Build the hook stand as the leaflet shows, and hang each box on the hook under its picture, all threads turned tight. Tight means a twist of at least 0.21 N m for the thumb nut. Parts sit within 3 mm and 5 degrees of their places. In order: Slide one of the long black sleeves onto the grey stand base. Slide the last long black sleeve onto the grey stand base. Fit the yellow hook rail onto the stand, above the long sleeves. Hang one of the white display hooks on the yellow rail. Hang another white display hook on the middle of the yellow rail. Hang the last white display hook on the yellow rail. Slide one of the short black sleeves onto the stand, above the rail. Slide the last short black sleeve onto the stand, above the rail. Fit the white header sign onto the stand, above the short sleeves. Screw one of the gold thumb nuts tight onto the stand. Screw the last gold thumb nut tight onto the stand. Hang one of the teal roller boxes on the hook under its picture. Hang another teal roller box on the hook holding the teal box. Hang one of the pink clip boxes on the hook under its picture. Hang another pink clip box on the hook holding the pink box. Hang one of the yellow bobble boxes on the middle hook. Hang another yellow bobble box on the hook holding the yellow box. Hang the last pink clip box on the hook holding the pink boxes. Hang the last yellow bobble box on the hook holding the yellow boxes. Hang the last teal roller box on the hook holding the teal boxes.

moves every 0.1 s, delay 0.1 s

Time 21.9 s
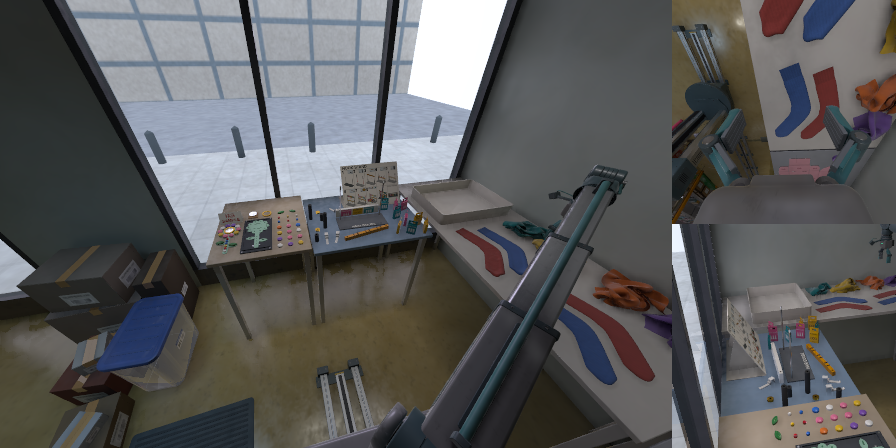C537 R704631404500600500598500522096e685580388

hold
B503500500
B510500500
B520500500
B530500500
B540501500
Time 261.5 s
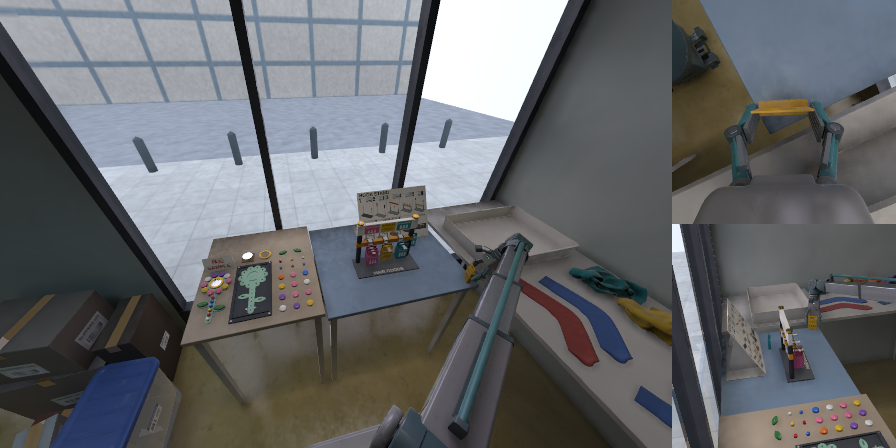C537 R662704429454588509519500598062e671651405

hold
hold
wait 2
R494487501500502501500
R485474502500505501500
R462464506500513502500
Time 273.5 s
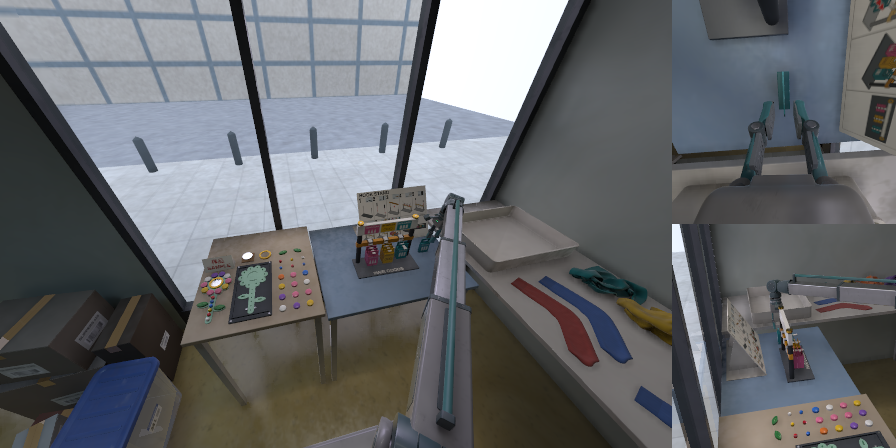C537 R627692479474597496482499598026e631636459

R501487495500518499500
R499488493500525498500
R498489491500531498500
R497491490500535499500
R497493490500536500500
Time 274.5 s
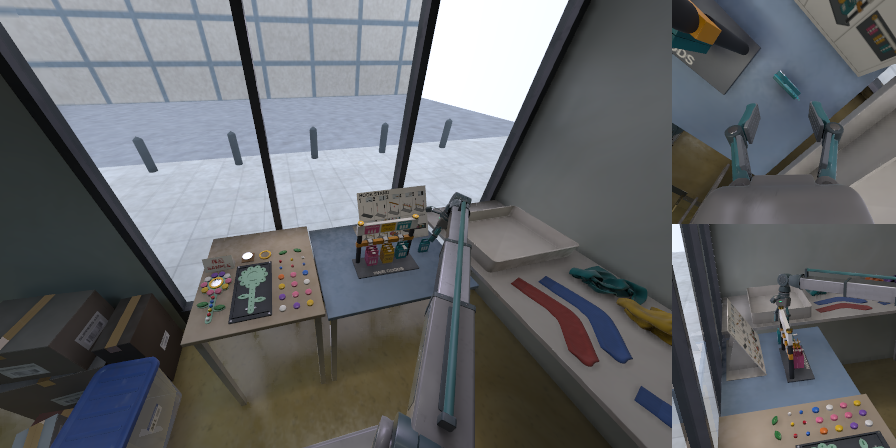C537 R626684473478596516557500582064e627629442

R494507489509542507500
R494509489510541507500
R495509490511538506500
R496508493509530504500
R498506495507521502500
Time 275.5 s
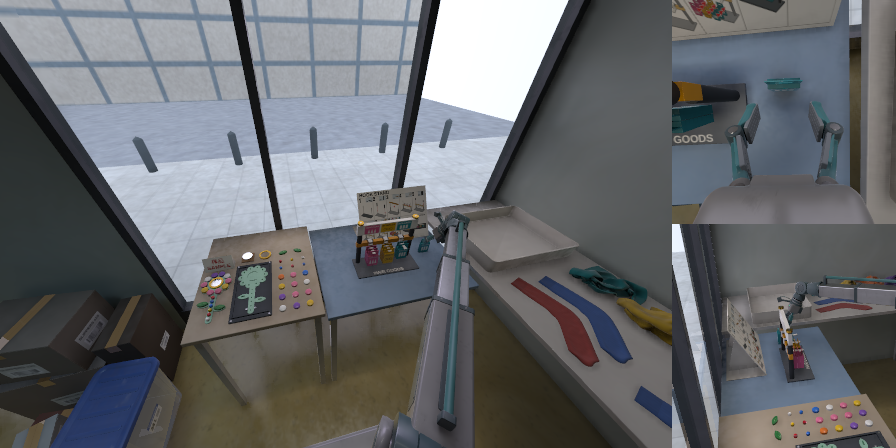C537 R623688467491588546598500519064e617637419

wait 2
R499511506
R498522512
R497531517
R497533518
R497532517
R497528515
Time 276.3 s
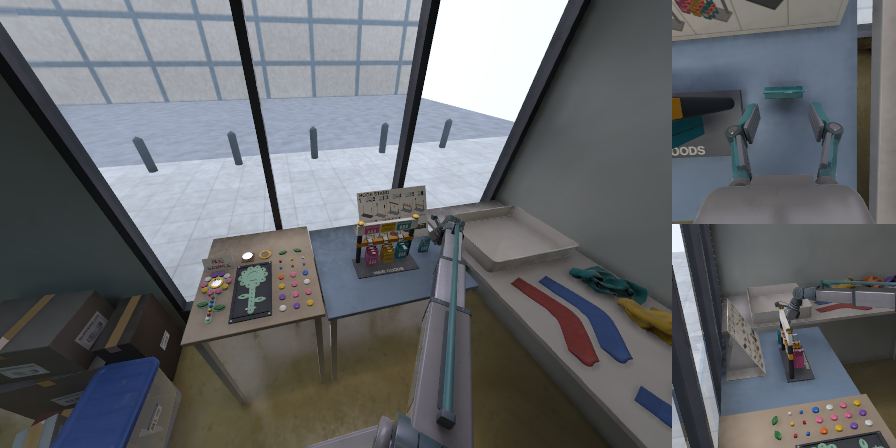C537 R622696472491588546598500519064e616644423

R498519510
R498510505
hold
R500501500500500500486
R500500500
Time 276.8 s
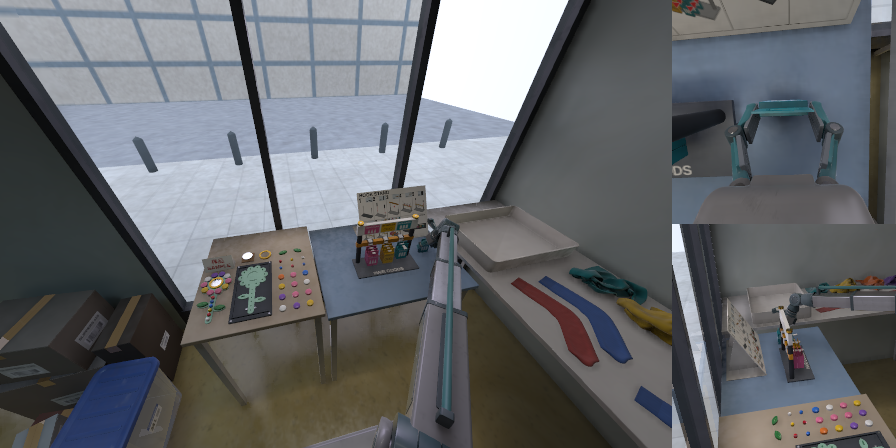C537 R621704476491588546598500519064e616651427

hold
hold
R500500500
hold
hold
R497488495
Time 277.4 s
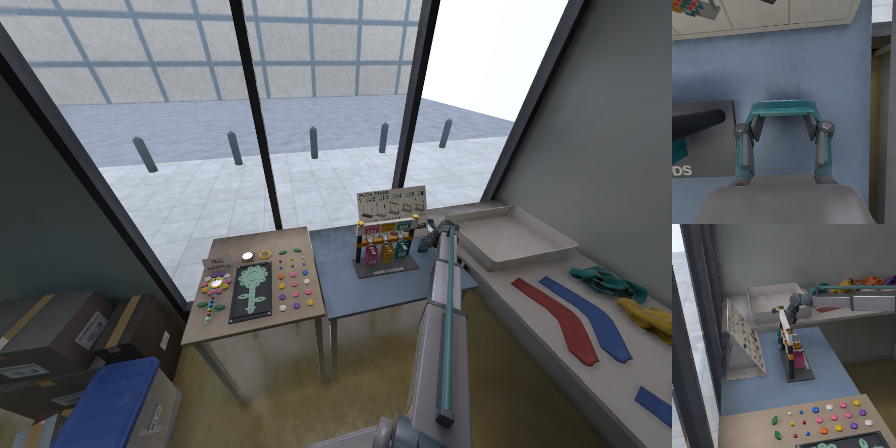C537 R621704476491588546598500519051e616651427

R492476486499499500500
R480468466498498500500
R467470446498498499500
R455477433498498499500
R447484430
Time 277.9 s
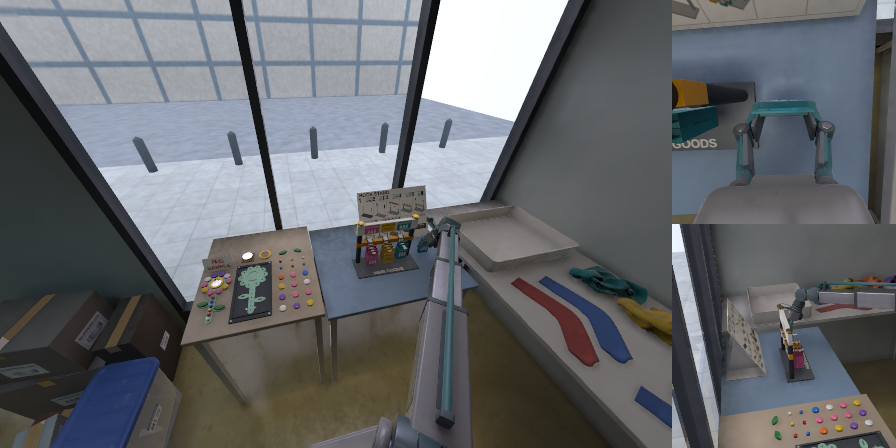C537 R614695464491589544598500521051e611643419

R440491443500500500500
R436497459501501501500
R444500477502501501500
R458501489
R476500496
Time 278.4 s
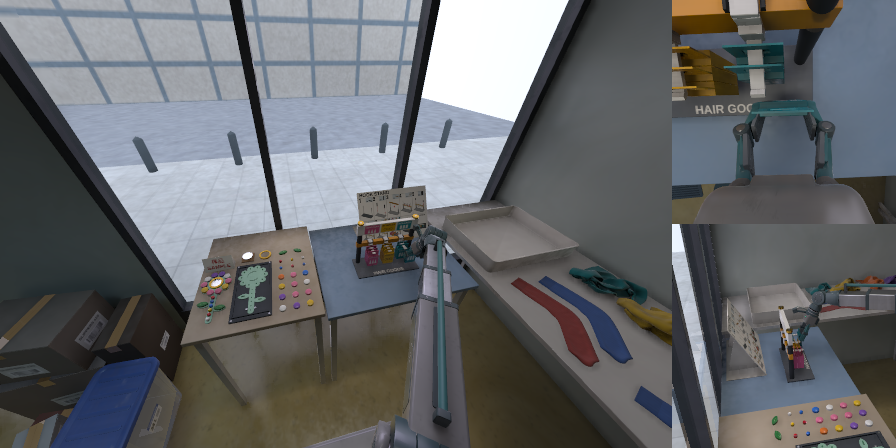C537 R591692445491589545598500521051e589639397

hold
hold
hold
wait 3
R500503502
R499506505
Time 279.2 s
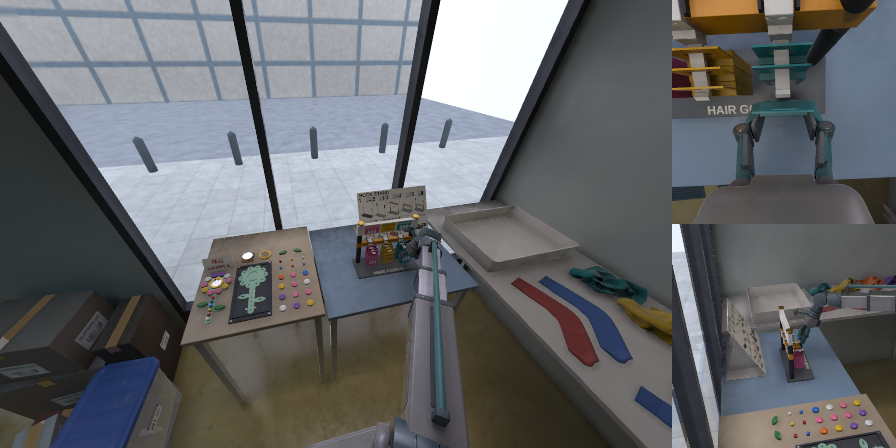C537 R586692444491588546598500521051e583639395

R498506509
R498503512
R498501513
R498500512
R498502509
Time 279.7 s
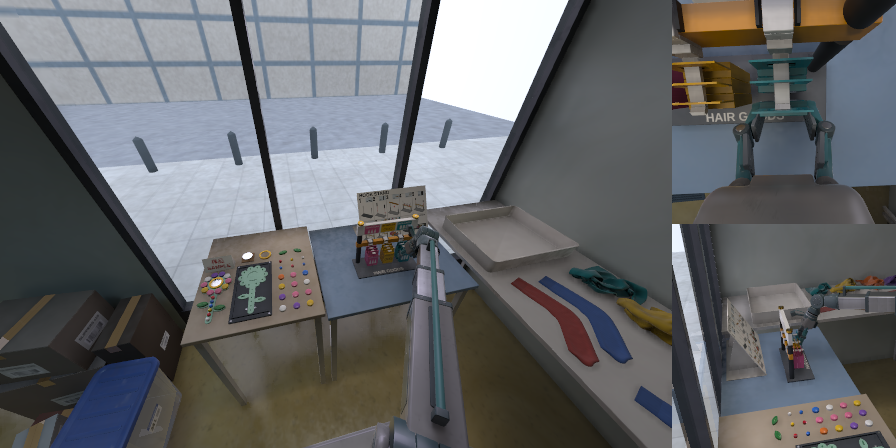C537 R586693448491589546598500521051e583641398

R498503505
R499503502
hold
hold
hold
R500500500500500500510
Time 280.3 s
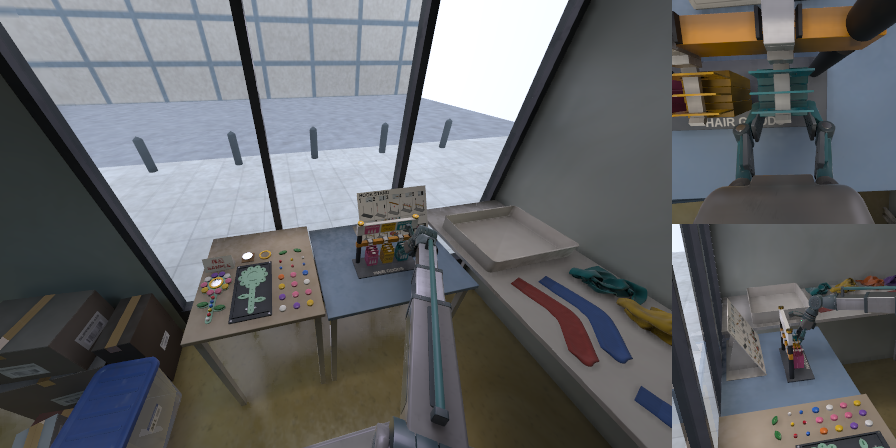C537 R585694450491588546598500521051e583642400

hold
hold
hold
R501496496
R502488489
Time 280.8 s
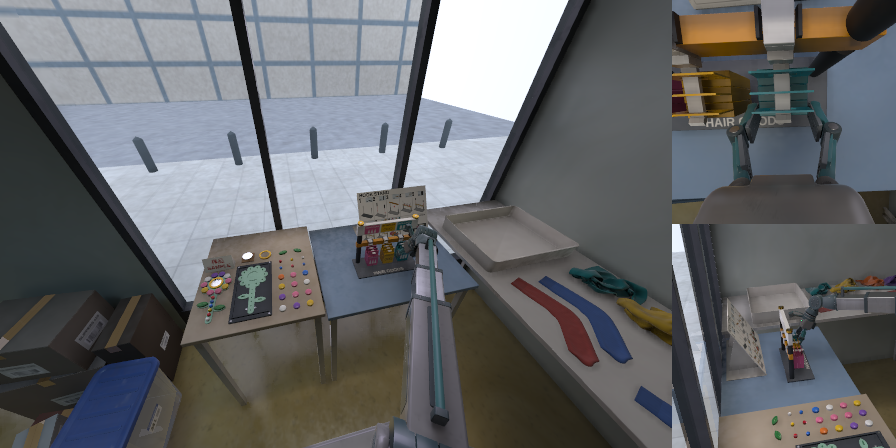C537 R585694450491589546598500521061e583642400

R505476476
R508463462499500500500
R510458453
R511460450500500500500
R509468456
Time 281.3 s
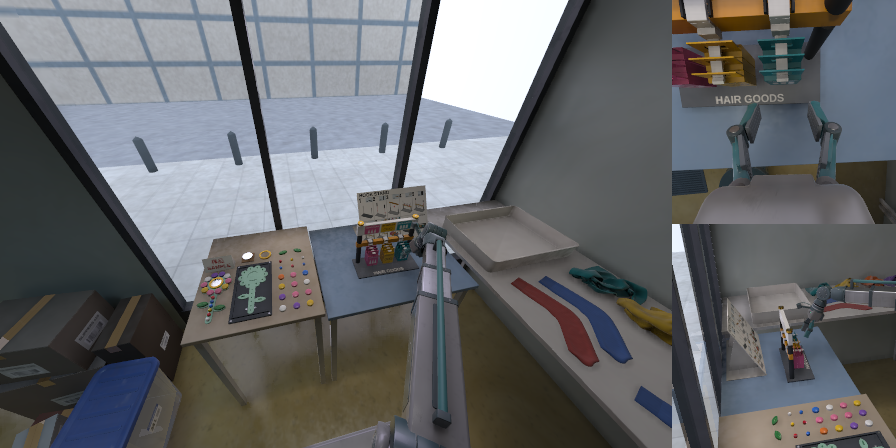C537 R588682438491589545598500520061e584633390

R507477467501500500500
R504486480
R502493490
hold
hold
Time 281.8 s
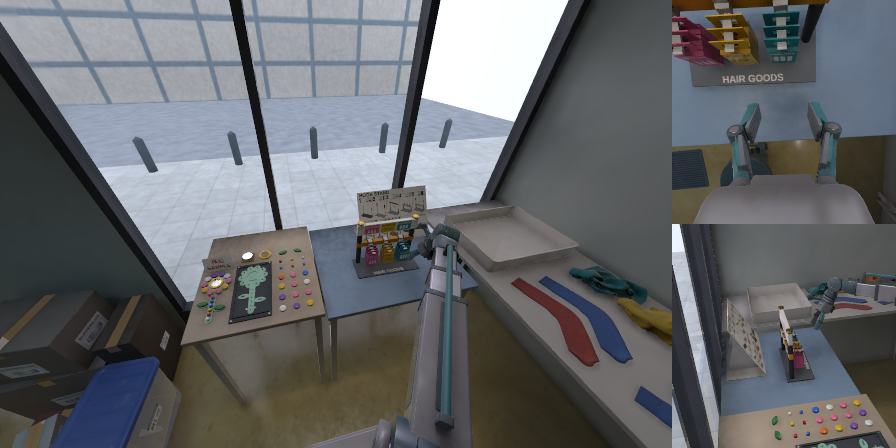C537 R590674427491588546598500520061e586625378

hold
hold
hold
hold
hold
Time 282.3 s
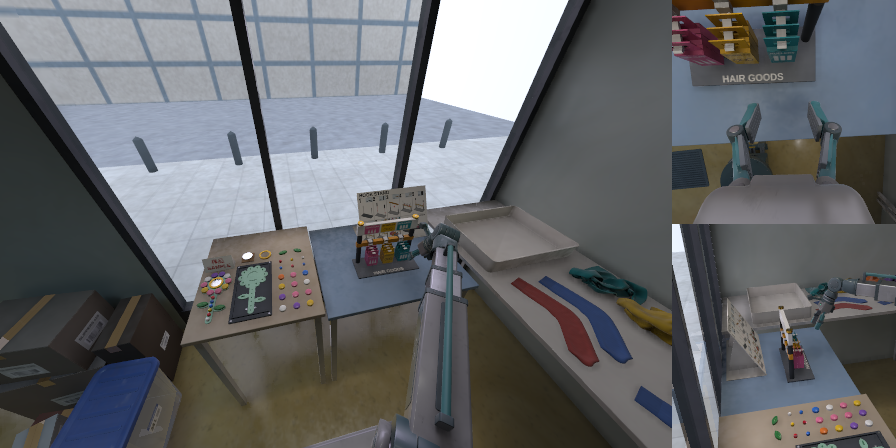C537 R590674426491588546598500520061e586625377

hold
hold
hold
hold
hold
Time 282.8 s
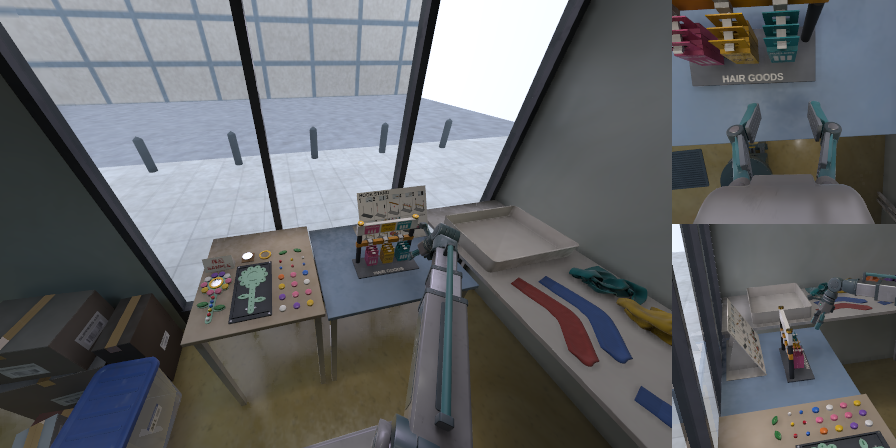C537 R590674426491588546598500520061e586625377

done
